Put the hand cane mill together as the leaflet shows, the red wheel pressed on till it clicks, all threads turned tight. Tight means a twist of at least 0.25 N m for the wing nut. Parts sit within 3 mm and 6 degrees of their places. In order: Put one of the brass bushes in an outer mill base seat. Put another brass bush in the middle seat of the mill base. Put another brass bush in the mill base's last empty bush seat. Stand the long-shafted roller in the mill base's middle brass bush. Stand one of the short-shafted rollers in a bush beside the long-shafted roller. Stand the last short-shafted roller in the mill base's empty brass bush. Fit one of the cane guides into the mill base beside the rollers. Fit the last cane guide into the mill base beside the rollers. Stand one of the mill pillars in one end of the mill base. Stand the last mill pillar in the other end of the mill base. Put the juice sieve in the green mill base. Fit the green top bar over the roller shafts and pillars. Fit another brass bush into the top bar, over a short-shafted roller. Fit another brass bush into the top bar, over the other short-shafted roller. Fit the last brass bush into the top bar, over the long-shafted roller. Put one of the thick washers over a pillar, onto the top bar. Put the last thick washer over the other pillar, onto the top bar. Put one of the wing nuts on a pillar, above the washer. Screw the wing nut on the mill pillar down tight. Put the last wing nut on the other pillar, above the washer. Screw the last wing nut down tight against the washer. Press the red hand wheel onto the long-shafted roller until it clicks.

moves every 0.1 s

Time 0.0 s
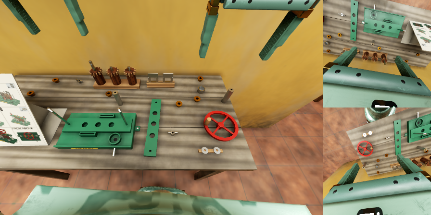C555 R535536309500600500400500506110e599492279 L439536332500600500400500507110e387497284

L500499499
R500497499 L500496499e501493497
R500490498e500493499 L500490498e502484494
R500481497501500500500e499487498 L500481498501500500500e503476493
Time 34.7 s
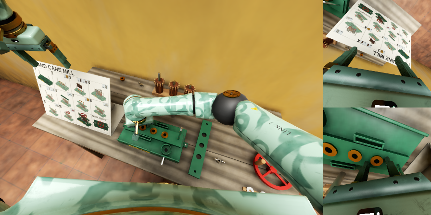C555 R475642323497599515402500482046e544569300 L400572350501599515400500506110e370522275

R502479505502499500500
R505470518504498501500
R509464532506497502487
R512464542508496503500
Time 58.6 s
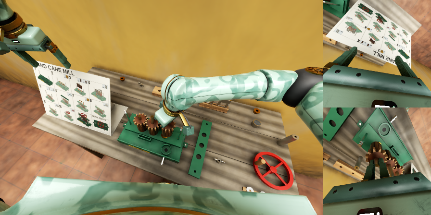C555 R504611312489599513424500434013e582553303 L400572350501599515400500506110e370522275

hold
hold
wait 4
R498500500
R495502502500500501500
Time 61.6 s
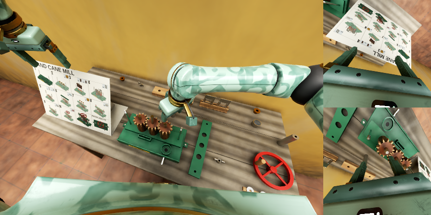C555 R510607320490599513416498446065e585550302 L400572350501599515400500506110e370522275

R539498531497517499500
R539502531497518499500
R538505531497518499500
R538506531497518499500
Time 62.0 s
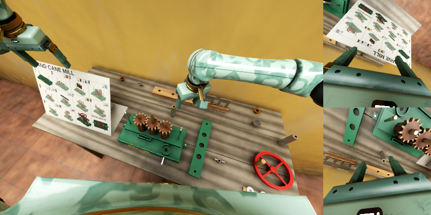C555 R527608334494599510405497470065e595548299 L400572350501599515400500506110e370522275

R538506531497517499500
R538506531497517499500
R538506531497518499500
R538507530497518499500
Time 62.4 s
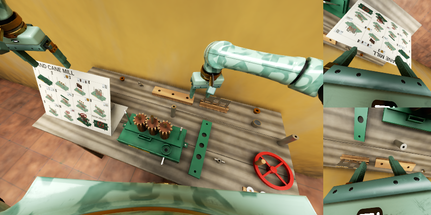C555 R544611347497600506400497497065e598548296 L400572350501599515400500506110e370522275

R538509530498517499500
R537510530498517499500
R537513530498517499500
R534517529498517499500
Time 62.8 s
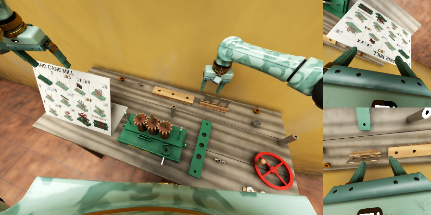C555 R560616361499600502403498523065e597550297 L400572350501599515400500506110e370522275

R526522522498513499500
R516523513499508499500
R507519506
R501513502
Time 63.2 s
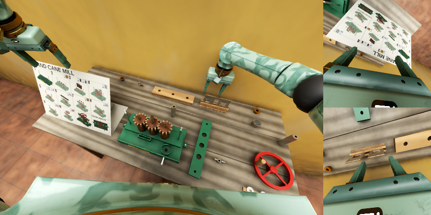C555 R567625366499600500406499533065e590554299 L400572350501599515400500506110e370522275

R500507500
R499503499
hold
R500500500
hold
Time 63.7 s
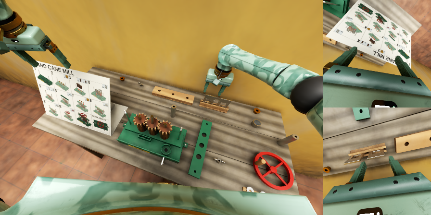C555 R567626366500600501406499533065e590555299 L400572350501599515400500506110e370522275

hold
hold
R500505499500501500500
R500511499499501499500
R500515499
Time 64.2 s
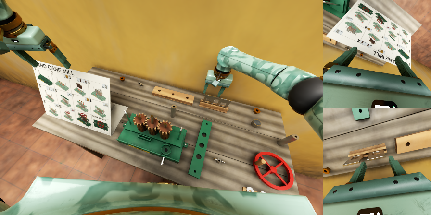C555 R567629366500600500406500534065e588557299 L400572350501599515400500506110e370522275

R500516499
R500514499
R501510500
R500505500
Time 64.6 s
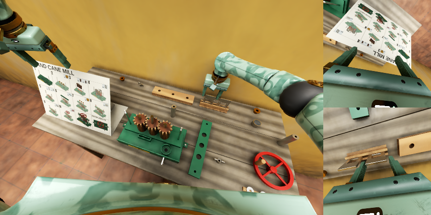C555 R567635366500600500406501534065e586560300 L400572350501599515400500506110e370522275

hold
hold
R500500499500500500460
R500500499500500500460
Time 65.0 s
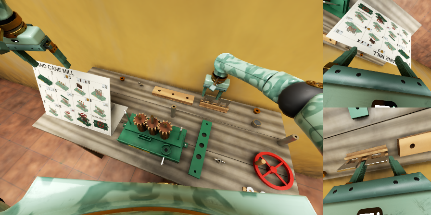C555 R567635366500600500406501534064e585560300 L400572350501599515400500506110e370522275

R500499500500500500460
R500499500500500500490
R500498500500500500490
R500490499500500500490
R500480500
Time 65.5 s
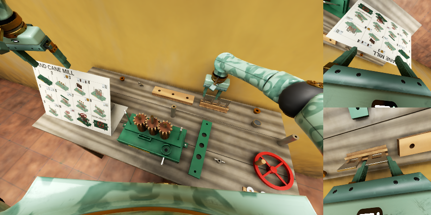C555 R567634366500600500406501534056e586559299 L400572350501599515400500506110e370522275

R500470500
R497462498
R488458493499500501500
R478458488498500502500
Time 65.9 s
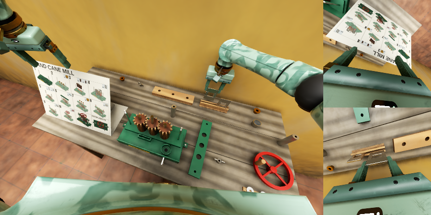C555 R564619365500600499406500534056e591552299 L400572350501599515400500506110e370522275

R468465483497500502500
R460474478497500502500
R455484476497500503500
R453490474496500503500
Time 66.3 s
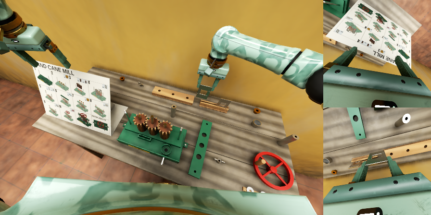C555 R548608356497600496406498534056e592547300 L400572350501599515400500506110e370522275

R452495474495500503500
R452498474496500503500
R452500473496500503500
R453500473496500503500
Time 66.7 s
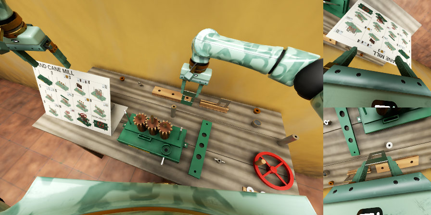C555 R528607345493599489406497534056e585546303 L400572350501599515400500506110e370522275

R454503474496500504500
R454506475497500504500
R457513476497500503500
R464519479497500502500
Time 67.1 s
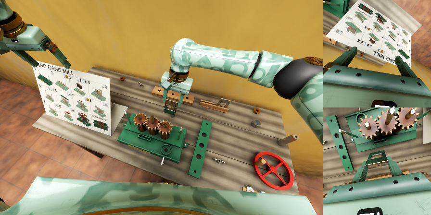C555 R508610334488598484406494534056e575549306 L400572350501599515400500506110e370522275

R478523485
R491522491
R498516493500500501500
R499509494
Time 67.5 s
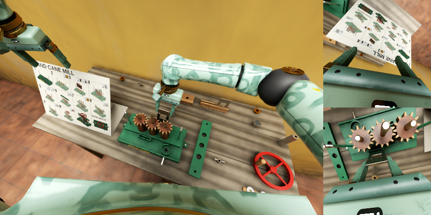C555 R502620330487598483406494534056e571555305 L400572350501599515400500506110e370522275

R499505495
R499502497
hold
hold
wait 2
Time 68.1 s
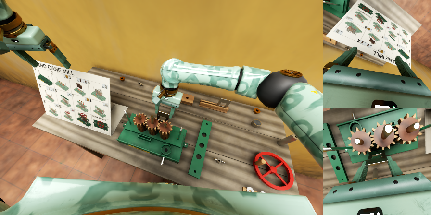C555 R501621328487598483406493534056e571556305 L400572350501599515400500506110e370522275

hold
R500500498494500503500
R500501497487499505500
R499501497484499506500
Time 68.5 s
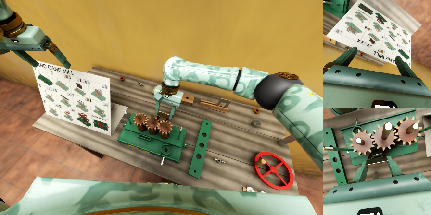C555 R501622328482594471406493534056e570558304 L400572350501599515400500506110e370522275

R499501497484499506500
R499501497483499506500
R499500495482498507500
R498500493482498507500
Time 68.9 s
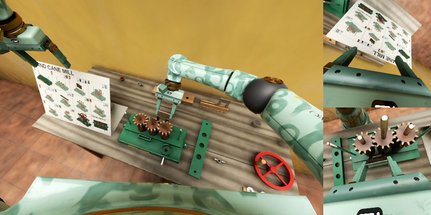C555 R501622328474582449407492535056e564561304 L400572350501599515400500506110e370522275

R498500493484499507500
R498502494489499505500
R499504495494499502500e486510496
R500505495e491510495
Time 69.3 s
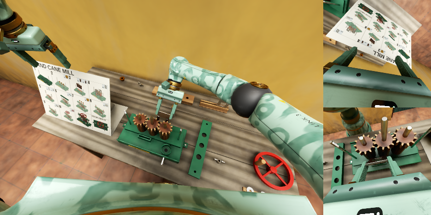C555 R501623327471574439407492535056e557564303 L400572350501599515400500506110e370522275

R501504496e496507497
R502503497e498505498
R502502497500499499500e500504498
R499502495504500495500e506502499
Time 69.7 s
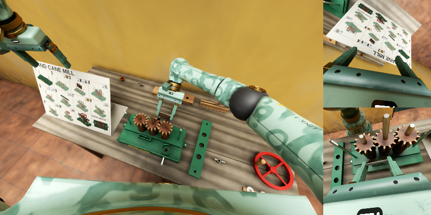C555 R502625327472575440406492534056e557567302 L400572350501599515400500506110e370522275

R496503493508500492500
R495503492509500492500
R495504493507500494500
R496506494504499497500
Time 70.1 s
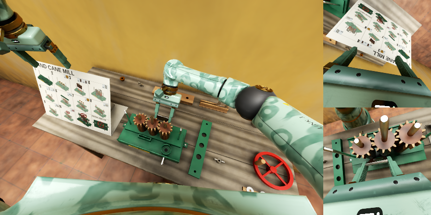C555 R500627325480585451406498534056e561566302 L400572350501599515400500506110e370522275

R497506494501499499500
R497506495
R498507495
R498508495500500500500
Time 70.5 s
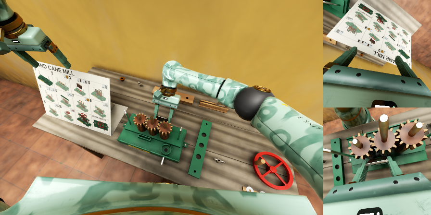C555 R499627325481585451406499534056e560567302 L400572350501599515400500506110e370522276

hold
hold
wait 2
R499498497
R500488499
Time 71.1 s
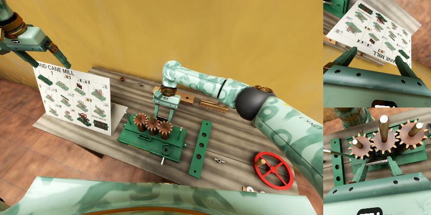C555 R499627325481586452406499534056e561567302 L400572350501599515400500506110e370522275

R500483500
R500485499
R501491498
R500495499
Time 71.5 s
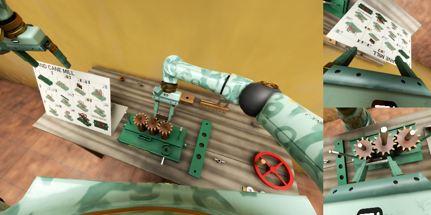C555 R499622325481586452406499534056e562564303 L400572350501599515400500506110e370522275

R500497499
hold
hold
hold
R501501501496500503500
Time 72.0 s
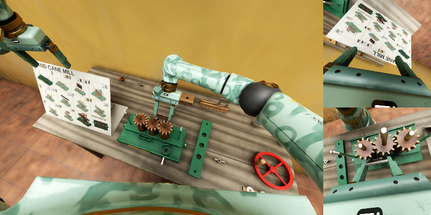C555 R499621325481586452406499534056e563564303 L400572350501599515400500506110e370522275

R502502503493500506500
R502502504491500508500
R502502503492500508500
R502503502494500506500
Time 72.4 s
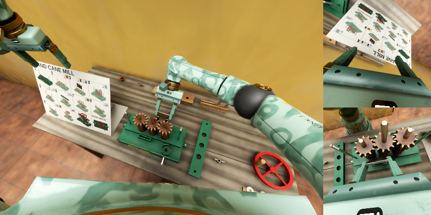C555 R500622327473577442407493535056e559566302 L400572350501599515400500506110e370522275

R501504501497500503500
R501504500
R502503500
R504502501499500500500
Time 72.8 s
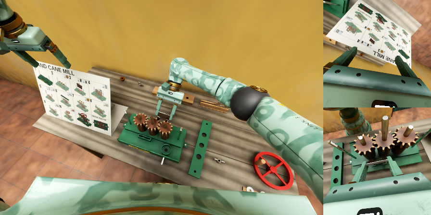C555 R501624327471575440407491535056e557567302 L400572350501599515400500506110e370522275

R504501501500500499500
R500501498505500496500
R496502495509500492500
R495502494509500492500
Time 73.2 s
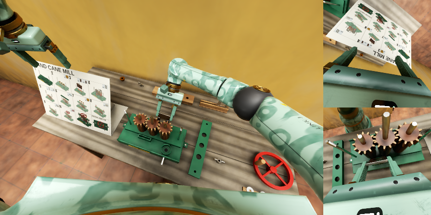C555 R501625326476580445406495534056e559567302 L400572350501599515400500506110e370522275

R495503494508500494500
R496505496505500496500
R497506497503500498500
R499506498
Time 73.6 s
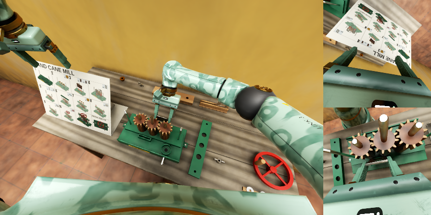C555 R499627325481586452406499534056e561567302 L400572350501599515400500506110e370522275

R500507498
R500508498
hold
hold
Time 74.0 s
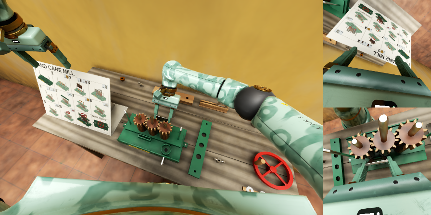C555 R499627325481586452406499534056e560567302 L400572350501599515400500506110e370522276

hold
hold
R500498498
R500488499500500501500
R500483500499500501500
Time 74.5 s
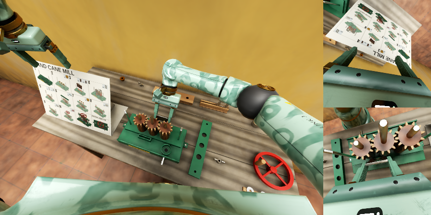C555 R499624325481586452406498534056e562566302 L400572350501599515400500506110e370522275

R500485500
R500491500
R500495500
hold
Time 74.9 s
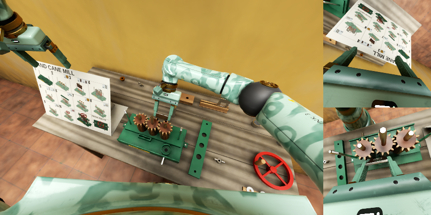C555 R499621325481585452406498534056e562564303 L400572350501599515400500506110e370522275

hold
hold
R502500501497500503500
R503501503493500506500
R503502504491500507500
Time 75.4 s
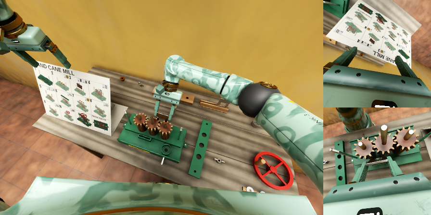C555 R500622326477582447406496534056e562565303 L400572350501599515400500506110e370522275

R503502504492500507500
R502503502494500505500
R502503501497500503500
R502503501499500501500
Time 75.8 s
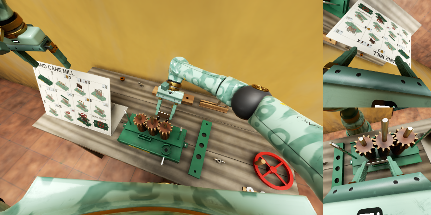C555 R501623327471575440407491535056e558566302 L400572350501599515400500506110e370522275

R502503501
R503502501
R503501501501500499500
R500501498504500496500
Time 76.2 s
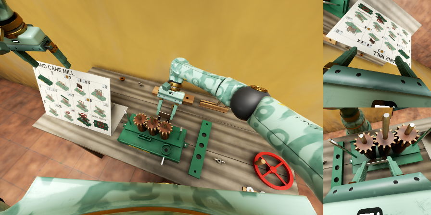C555 R502624328471575441407492535056e557567302 L400572350501599515400500506110e370522275

R496502495508500493500
R495503494509500492500
R495504494508500493500
R496505495506500496500
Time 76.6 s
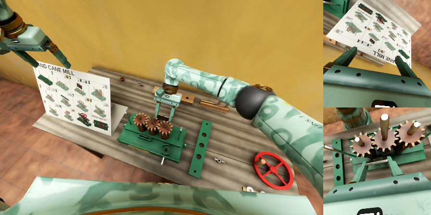C555 R500626326480584450406498534056e561566302 L400572350501599515400500506110e370522275

R498505497
R499505498501500500500
R499506498
R499507498
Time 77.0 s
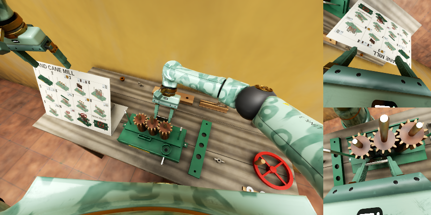C555 R499627325481586453406498534056e561566303 L400572350501599515400500506110e370522276

hold
R500508498
hold
hold
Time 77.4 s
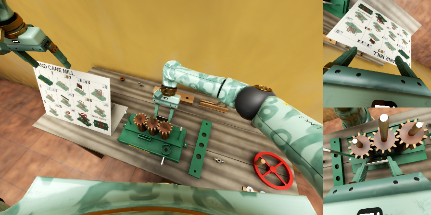C555 R499627325481586452406498534056e560566303 L400572350501599515400500506110e370522276

R500497499
R500488499500500500500
R500483500
R501486500
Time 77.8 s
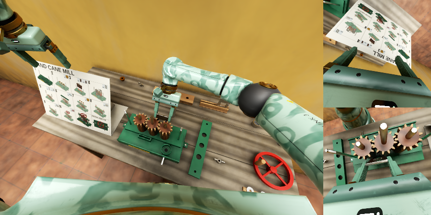C555 R500623325481586452406499534056e562564303 L400572350501599515400500506110e370522275

R501491499
R500495500
hold
hold
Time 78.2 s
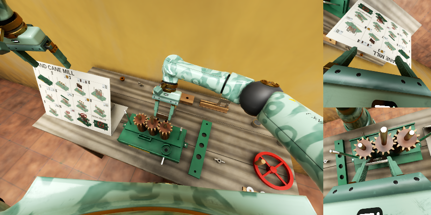C555 R499621325481586452406499534056e563563303 L400572350501599515400500506110e370522275

hold
R501500501496500503500
R502502503493500506500
R503503504491500508500
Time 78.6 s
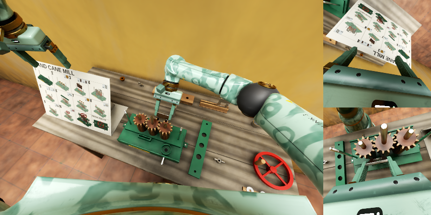C555 R500622326476581446406495534056e561564303 L400572350501599515400500506110e370522275

R503502504491500508500
R502503503494500505500
R501504501497500502500
R501503501499500501500
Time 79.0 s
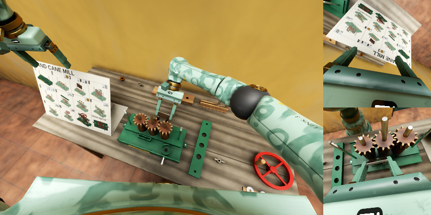C555 R501624327471575440407492535056e557566302 L400572350501599515400500506110e370522275

R502502501
R503501501
R503501501501500499500
R500502498504500496500
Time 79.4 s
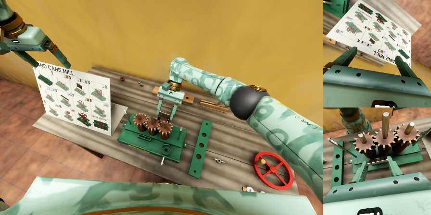C555 R502625328472576441407492535056e557566302 L400572350501599515400500506110e370522275

R496502495508500493500
R495503494510500492500
R495503494508500493500
R497505495505500496500
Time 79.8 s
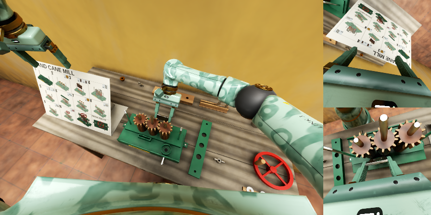C555 R500627326481585451406498534056e560566303 L400572350501599515400500506110e370522275

R497506497503500499500
R499506498
R499507498
hold
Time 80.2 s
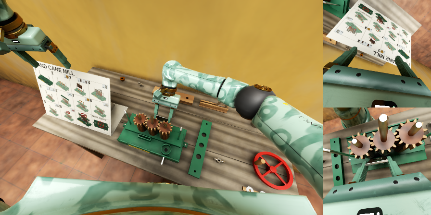C555 R499627326481586452406498534056e560566303 L400572350501599515400500506110e370522276

R499508498
hold
hold
hold
R500498498
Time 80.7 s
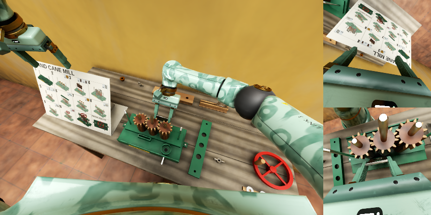C555 R499627325481586452406498534056e560566303 L400572350501599515400500506110e370522276

R500488499500500500500
R500483500
R501486500
R501491500
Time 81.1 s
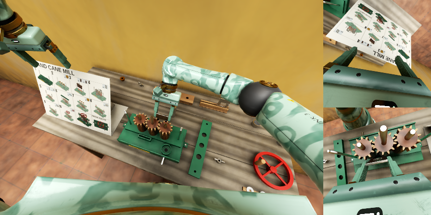C555 R499622325481586452406498534056e562564303 L400572350501599515400500506110e370522275

R500495500
hold
hold
hold
R501500501496500503500
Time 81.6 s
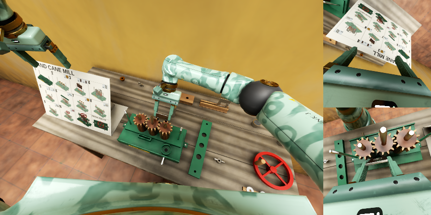C555 R499621325481586452406499534056e562563304 L400572350501599515400500506110e370522275

R503501503493500506500
R503503504491501508500
R503503504491501508500
R502503502494500505500
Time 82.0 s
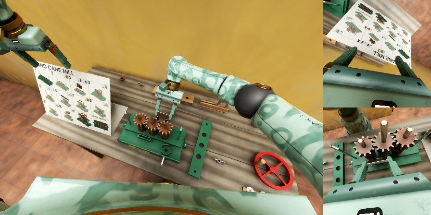C555 R500623327472577442407493535056e559565303 L400572350501599515400500506110e370522275

R501503501497499502500
R501503500
R503503501
R504502501
